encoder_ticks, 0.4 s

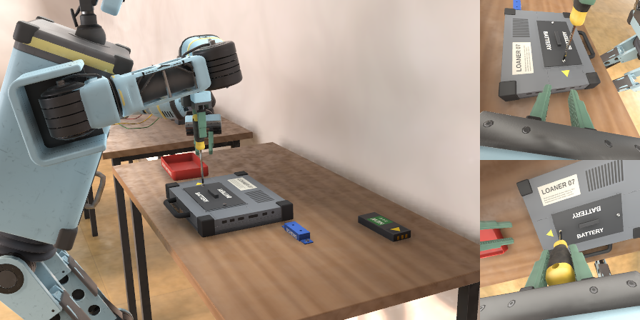R joints 124 -10 -91 88 -81 86 91, 362 149 208, 2 2 -100, 13 -99 -1, 33. L joints 40 65 -21 110 -65 80 -74, 383 277 119, -13 -75 -64, -99 17 0, 30. Torso joints 434. Base. Camera 173 -1448 584, 18 94 -28, 98 -20 -5
3459,1929,1009,3052,1126,3031,3080,33,2506,2792,1809,3304,1305,2962,1202,30,434,0,0,2048

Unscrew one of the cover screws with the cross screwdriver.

3482,1919,983,3040,1156,3019,3602,0,2506,2792,1809,3304,1305,2962,1202,30,434,0,0,2048
